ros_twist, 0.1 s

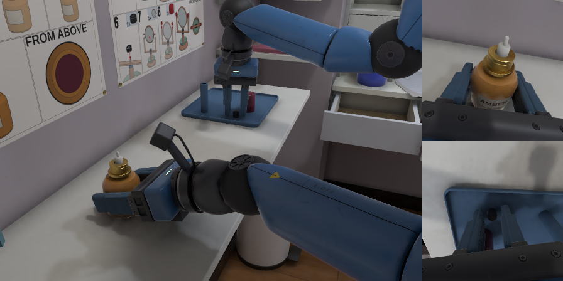R 550 -283 25, 4 -10 -99, 93 37 0, 27. L 546 126 32, 95 11 -29, 12 -99 0, 59. Base. Camera 173 467 358, 46 -77 -45, -86 -51 -1

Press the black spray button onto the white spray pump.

right_twist: {linear: {x: 0.002, y: -0.001, z: -0.007}, angular: {x: 0.00, y: 0.00, z: 0.00}}
right_gripper: {position: 0.027}
left_twist: {linear: {x: 0.000, y: 0.000, z: 0.000}, angular: {x: 0.00, y: 0.00, z: 0.00}}
left_gripper: {position: 0.049}
cmd_vel: {linear: {x: 0.000, y: 0.000}, angular: {z: 0.00}}
